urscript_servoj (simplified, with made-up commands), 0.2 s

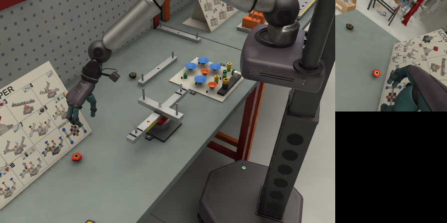R joints -18 72 25 58 5 25 -51, 612 417 116, -1 -1 -100, 38 92 -1, 46, tips 15 17 124, 24 77 126, 6 78 125, -10 41 66, -21 39 59. Torso joints 864. Base. Camera 35 1149 909, 27 -71 -65, -94 -35 0
servoj([-0.3208, 1.2626, 0.4378, 1.0096, 0.0868, 0.4384, -0.8851])
rq_move(133)
set_thumb([0.015, 0.017, 0.124])
set_index([0.024, 0.077, 0.126])
set_middle([0.006, 0.078, 0.125])
set_ring([-0.010, 0.041, 0.066])
set_little([-0.021, 0.039, 0.059])
set_torso([0.864])
set_base([0.000, 0.000, 0.0000])

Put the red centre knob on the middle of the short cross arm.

servoj([-0.3456, 1.3222, 0.4276, 0.9215, 0.0835, 0.4499, -0.8777])
rq_move(134)
set_thumb([0.015, 0.016, 0.124])
set_middle([0.006, 0.077, 0.125])
